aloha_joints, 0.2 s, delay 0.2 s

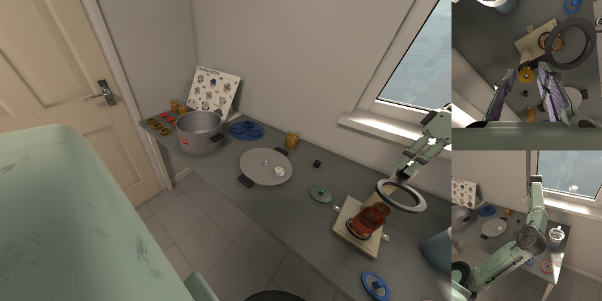R joints 50 120 -88 72 -61 101 144, 780 -94 248, 0 0 -100, -88 47 0, 42. Torso joints 609. Base. Camera 217 59 548, 55 53 -65, 69 -72 0
[0.878, 2.098, -1.530, 1.264, -1.073, 1.761, 2.507, 0.35, 0.609, 0.000, 0.000, 0.000]

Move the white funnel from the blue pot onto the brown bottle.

[0.870, 2.108, -1.526, 1.245, -1.069, 1.774, 2.499, 0.35, 0.610, 0.000, 0.000, 0.000]
